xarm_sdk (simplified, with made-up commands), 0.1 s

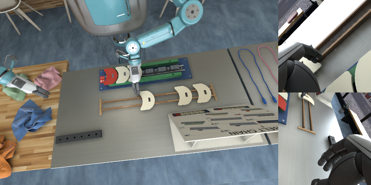R 444 -397 153, 0 0 -100, 59 81 0, 27, tips 15 26 124, 23 68 125, 6 68 125. L 401 72 39, -7 -1 -100, -100 0 7, 96, tips 13 24 117, 21 -114 119, 4 -115 120. Base. Camera 751 121 736, -38 -5 -93, 11 99 -10
right.set_servo_cartesian([444.4, -396.6, 153.1, -179.9, -0.1, 144.0])
right.set_gripper_position(242)
right.move_thumb(15.0, 25.6, 124.4)
right.move_index(23.4, 68.3, 125.0)
right.move_middle(6.4, 67.6, 125.0)
left.set_servo_cartesian([401.3, 71.6, 39.2, 176.2, -0.4, -90.2])
left.set_gripper_position(850)
left.move_thumb(13.4, 23.6, 116.8)
left.move_index(21.4, -113.8, 118.9)
left.move_middle(4.4, -115.1, 120.2)
base.move(0.0, 0.0, 0.0)

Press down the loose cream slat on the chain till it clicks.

right.set_servo_cartesian([445.9, -396.6, 153.0, -179.9, -0.2, 144.0])
right.set_gripper_position(247)
right.move_thumb(15.2, 25.0, 124.4)
right.move_index(23.4, 68.4, 125.0)
right.move_middle(6.4, 67.5, 125.0)
left.set_servo_cartesian([401.4, 74.8, 30.2, 179.8, -0.1, -89.8])
left.move_thumb(19.8, 17.0, 118.7)
left.move_index(21.4, -113.9, 118.8)
left.move_middle(4.5, -114.8, 120.7)
base.move(-0.1, 0.1, 0.0)
